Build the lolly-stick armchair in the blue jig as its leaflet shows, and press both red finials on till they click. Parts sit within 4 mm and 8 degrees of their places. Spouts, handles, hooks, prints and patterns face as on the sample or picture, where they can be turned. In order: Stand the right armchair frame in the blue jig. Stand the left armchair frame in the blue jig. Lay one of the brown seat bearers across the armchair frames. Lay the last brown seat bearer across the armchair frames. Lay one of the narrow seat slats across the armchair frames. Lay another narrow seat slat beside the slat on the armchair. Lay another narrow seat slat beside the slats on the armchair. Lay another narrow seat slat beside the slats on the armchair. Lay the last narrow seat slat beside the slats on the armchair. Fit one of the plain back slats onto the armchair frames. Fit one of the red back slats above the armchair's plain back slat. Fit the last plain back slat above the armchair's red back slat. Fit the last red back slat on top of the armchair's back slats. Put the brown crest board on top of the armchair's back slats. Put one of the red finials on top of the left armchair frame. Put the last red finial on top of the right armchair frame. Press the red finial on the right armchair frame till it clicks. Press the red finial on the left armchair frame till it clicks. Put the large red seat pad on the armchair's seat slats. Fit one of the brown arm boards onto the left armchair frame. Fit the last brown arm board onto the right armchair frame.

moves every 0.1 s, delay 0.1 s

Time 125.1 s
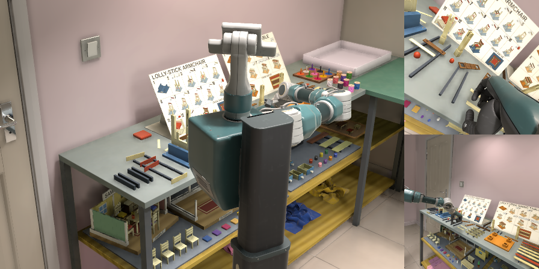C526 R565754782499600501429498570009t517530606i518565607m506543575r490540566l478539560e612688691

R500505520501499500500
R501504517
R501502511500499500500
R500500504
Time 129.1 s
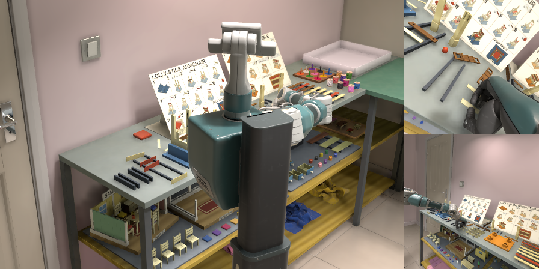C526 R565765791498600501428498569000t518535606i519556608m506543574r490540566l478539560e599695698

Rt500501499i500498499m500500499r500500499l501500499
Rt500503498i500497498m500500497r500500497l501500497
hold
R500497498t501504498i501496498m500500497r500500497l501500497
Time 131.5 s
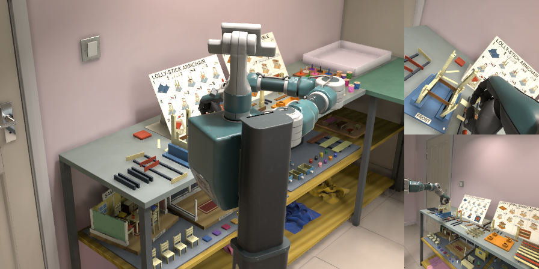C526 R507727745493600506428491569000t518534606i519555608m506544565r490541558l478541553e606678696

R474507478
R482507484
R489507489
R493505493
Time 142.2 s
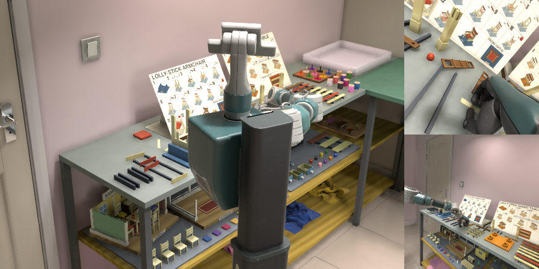C526 R558765798500600504435497576003t518534606i518560608m507544574r490540566l479539559e592694701

R500500498t500502500i500495500
Rt500503500i500495500
Rt500499500i500499500
Rt500501498i500498498
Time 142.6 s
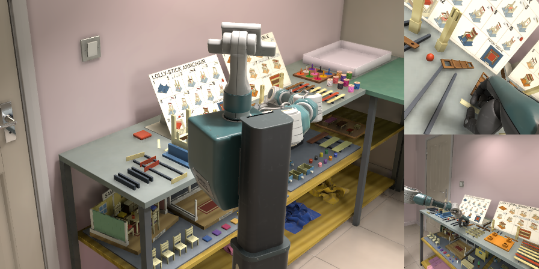C526 R558764798500600504435496576000t518535607i519556609m507544574r490540566l479539559e591695701

Rt501503497i501496497m500500497r500500497l500500497
Ri501497498
Rt500504498i500496498m500500497r500500497
Ri501496499m500500497r500500497l501501498
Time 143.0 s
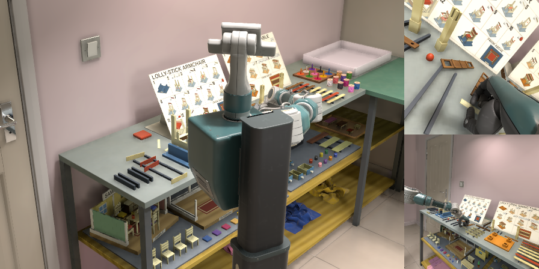C526 R558764798500600504435496576000t518534606i519555608m507544572r490540563l479539557e591695701

Rm500500497l501501498
Ri501496498m500500497r500500497l500501498
hold
R499499497m500500497r500501498l500500498
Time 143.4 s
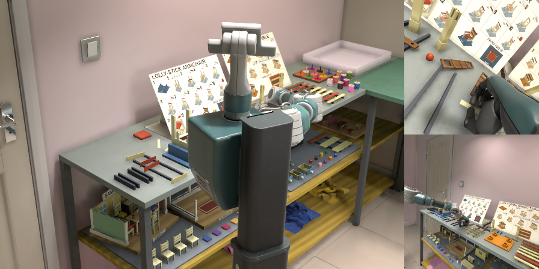C526 R558764798500600504435496576000t518535606i519555608m507544568r490540560l479540555e591695701

R499495497
R500489497
R499481496r499501499l500501499
R495475494
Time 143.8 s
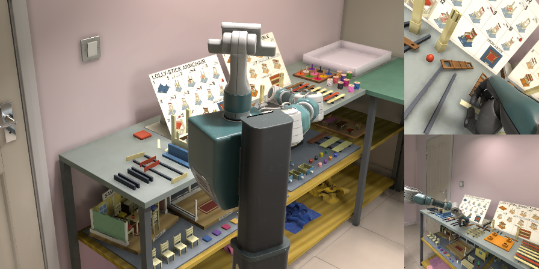C526 R559763798500600504435497576000t517535606i519555608m507544565r490541558l479540553e593693701

R487474487
R479477478501499500500
R472479469
R467479464500499501500e518484492
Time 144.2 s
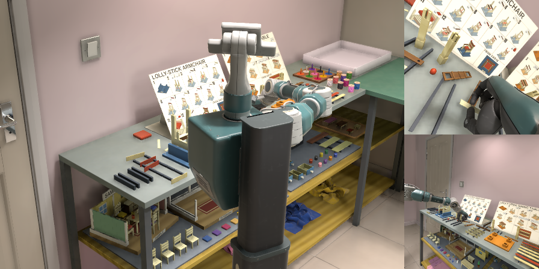C526 R554753793500600505435496576000t517535606i519555608m507544565r490542558l478541552e600687699

R464478463500498501500e513484494
R463478462501498501500
R464478462501498501500
R464478462
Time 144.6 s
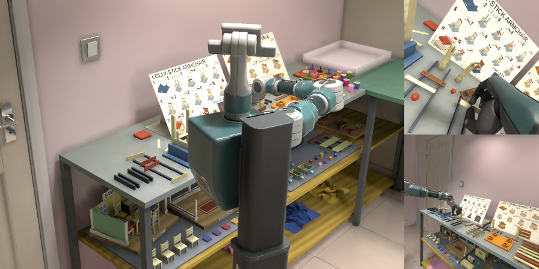C526 R539744778499600506433494574000t517535606i519555608m507544565r490542558l478541552e607681695

R464478463500499501500
R463478462500498501500
R464478462500498501500
R464479462501498501500e494493504
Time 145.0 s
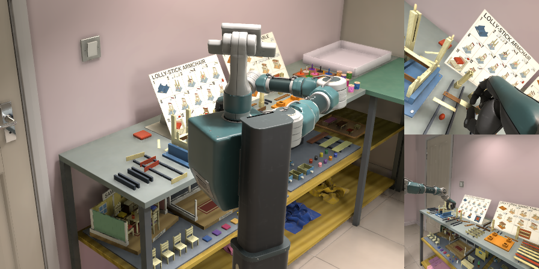C526 R524735763497600507432493573000t517535606i519555608m507544565r490542558l478541552e608678694

R464480463501498501500e490490506
R464483463
R466492465500499501500
R469501468500498501500
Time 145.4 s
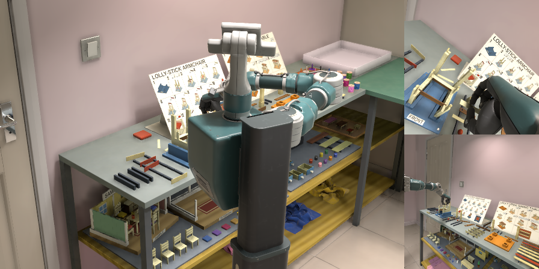C526 R508727748496600508430491571000t517535606i519555608m507544565r490542558l478541552e605674697

R474508473
R480511479501499501500
R487510486
R492507491
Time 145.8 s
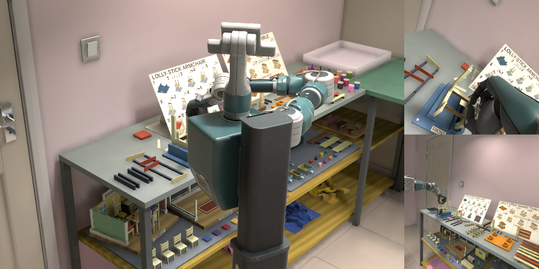C526 R497729737494599509429490570000t517535606i519555608m507544565r490542558l478541552e599676700

R497504495
hold
hold
R499499499
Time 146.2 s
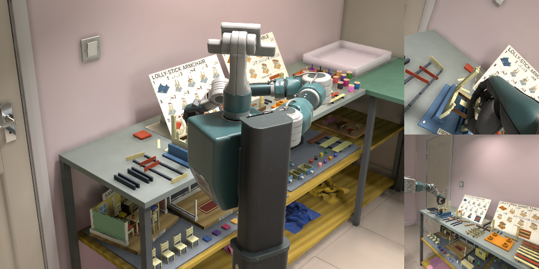C526 R495731735494599509429489570000t517535606i519555608m507544565r490542558l478541552e597677701

R498499500501500501500
R492500506505503504500
R486500511509506508500
R481502515507505506500e487505506
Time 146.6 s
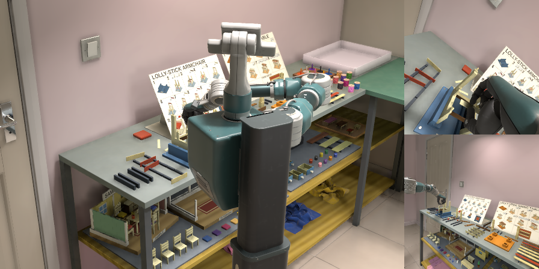C526 R493731737490599514432483571000t517535606i519555608m507544565r490542558l478541552e597678701

R480503516503502503500
R485504512503500502500
R492506506503500503500
R498506501
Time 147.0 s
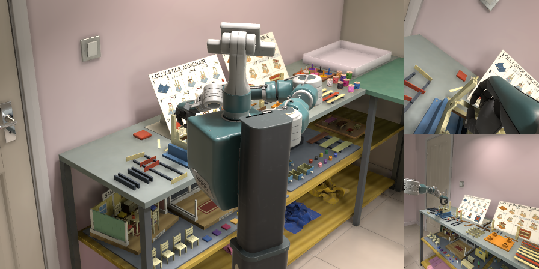C526 R486733743486597520435475572000t517535606i519555608m507544565r490542558l478541552e591680703

R500507499501500501500
R500511498
R499513499
R499514499
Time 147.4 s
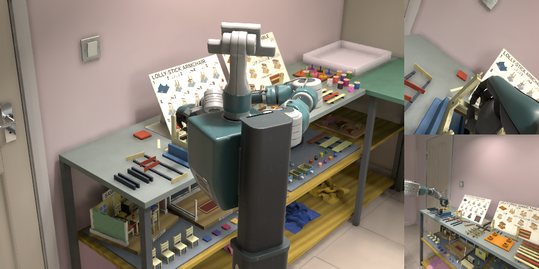C526 R486737743484596521435474571000t517535606i519555608m507544565r490542558l478541552e591683703

R499514499
R500511499
R500508499
R500505499
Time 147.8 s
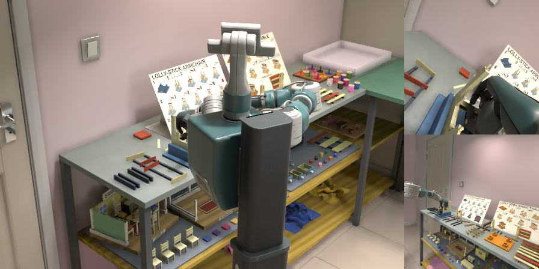C526 R486743744484596521435474571000t517535606i519555608m507544565r490542558l478541552e590686703

R499504498
R500502497499500499500
R501501497497500497500
R502499497497500496500
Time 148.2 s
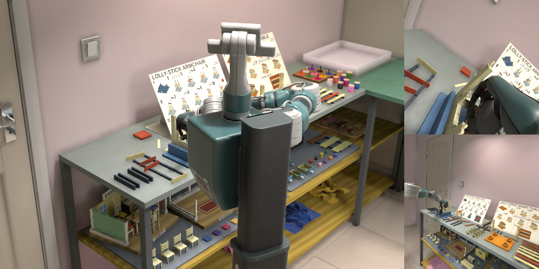C526 R486744743485597520435475572000t517535606i519555608m507544565r490542558l478541552e590687703

R501499497498500497500t501504499r500501500
R501499498499500498500
hold
hold
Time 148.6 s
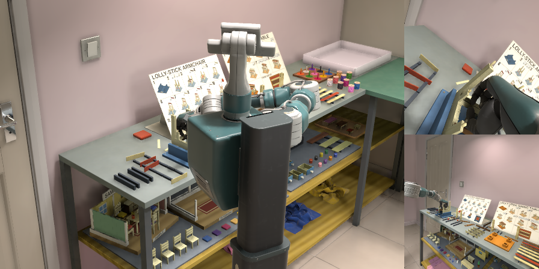C526 R487744743489598517434480572000t518534607i519555608m507544565r490542558l478541552e589685704

hold
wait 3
R500501499
hold
hold
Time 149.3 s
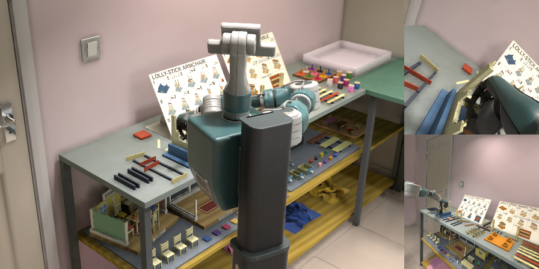C526 R487744743489598517434480572000t518535607i519555608m507544565r490542558l478541552e589685704

hold
R499499499t500502499i500498499
Rt500500501i500499500
R499497499t500499500i500501500
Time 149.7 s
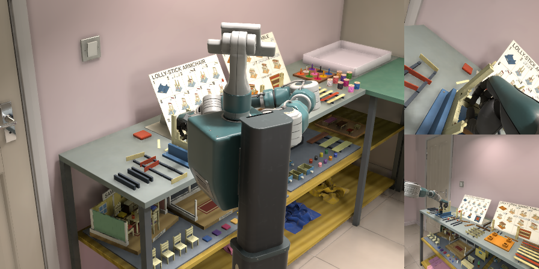C526 R487744743489598517434480572000t518534607i519555608m507544565r490542558l478541552e589685704

R499495499t500498500i500502500
R500493498t500497500i500505500m500500501r500500501l500500501e501493500
R501490497t500494501i499509500m500499505r500499504
R501480497t500496500i499507500m500500506l501497503
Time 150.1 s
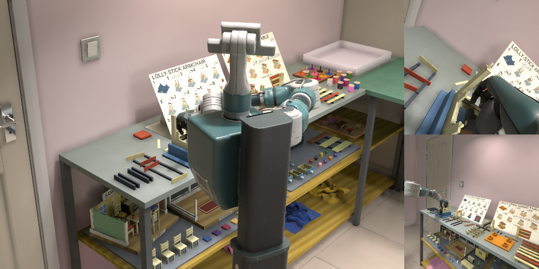C526 R487742743489598517434480572004t518532607i519559608m507544566r490542558l478541553e589684704

R500469497t500498499i499504500m500500506r500501504l501498504
R500459498m500500504r500500502l500499502
R500455499r500500502l500500502
R500459498m500500502l500500502
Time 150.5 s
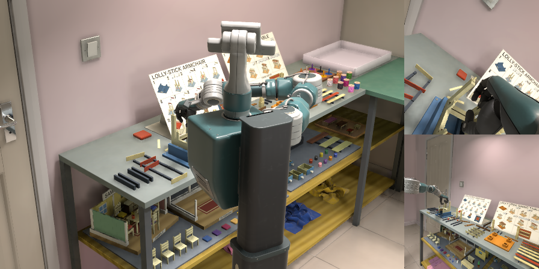C526 R487729743489598517434480572010t518529606i518564608m507543573r490542563l478539556e590679704

R499467498r500500502e501482499
R499477499499500499500l501500502e498488500
R499485499r500499501e499494500
R500492498500500500500r500499501e499498500
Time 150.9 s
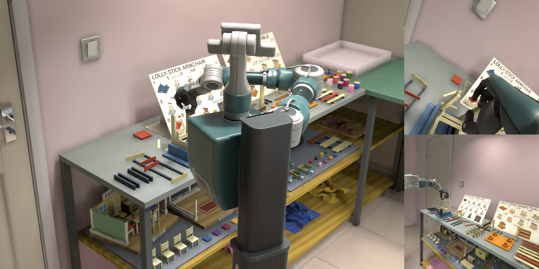C526 R487716743489598516434481573010t518529606i518564608m507543574r490542565l479539559e591672703

Rl500500501e502497499
R500500499r500499501
hold
hold
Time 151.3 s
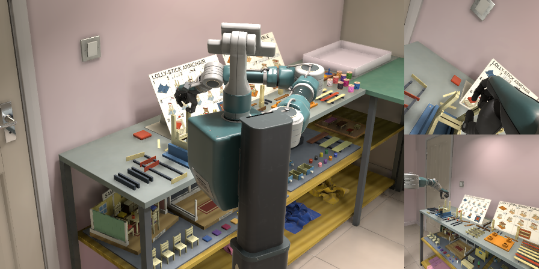C526 R487715743489598517434480573010t518529606i518564608m507543574r490540566l479539560e591671703

B500497503
B500492507
B499486513
B499480518
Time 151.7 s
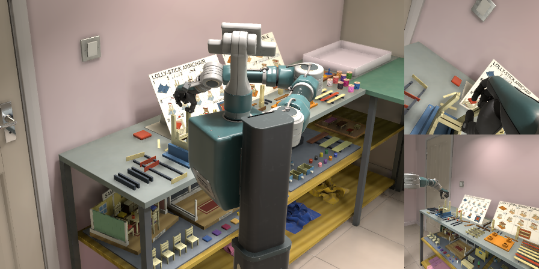C526 R486715743489598517433480572010t518529606i518564608m507543574r490540566l479539560e591671704

B499474524
B500469528
B500464533
B500460537
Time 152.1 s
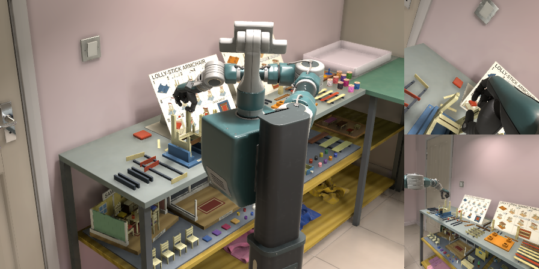C526 R486715744488598516428480567010t518529606i518564608m507543574r490540566l479539560e593671712

B499456541
B499453543
B500450545
B500448548
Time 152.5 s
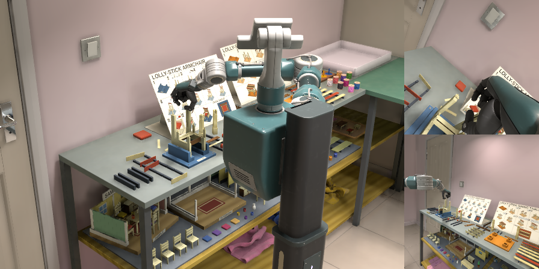C526 R485715747486598514420480557010t518529606i518564608m507543574r490540566l479539560e594671727

B500446550
B500446551
B500445551
R500499498 B500445550
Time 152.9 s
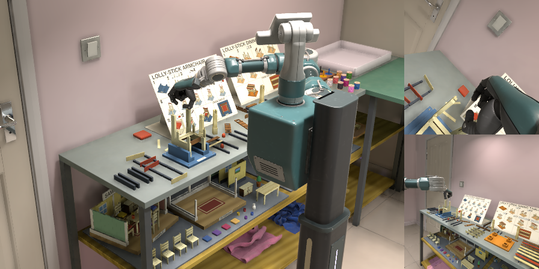C526 R482715749484598512413480545010t518529606i518564608m507543574r490540566l479539560e594671746

B500446549
B500448548
B500450547
B500453544
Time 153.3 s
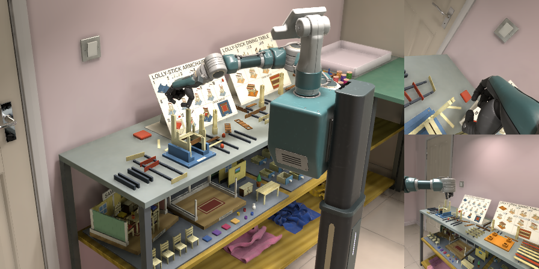C526 R480715752482598509407480532010t518529606i518564608m507543574r490540566l479539560e590671765

B500456540
B500460537
B499464533
B499469529
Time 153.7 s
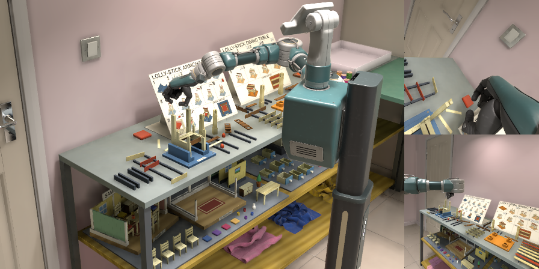C526 R477715753481598507404480520010t518529606i518564608m507543574r490540566l479539560e585671780

B499474524
B500480519
B500486513
B499491508
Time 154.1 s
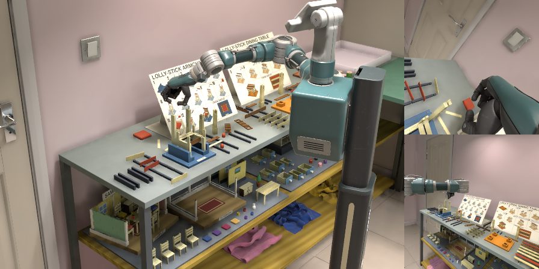C526 R476715754481598506403480514010t518529606i518564608m507543574r490540566l479539560e581671789

hold
hold
hold
hold
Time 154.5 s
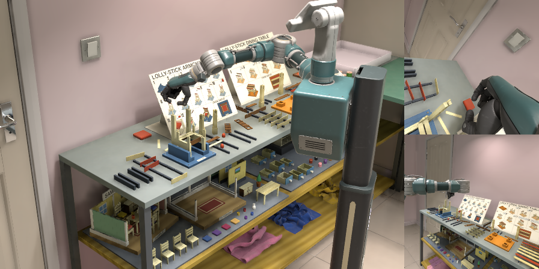C526 R476715754481598506403480513010t518529606i518564608m507543574r490540566l479539560e581671790

hold
hold
hold
hold
R498501501500499499500
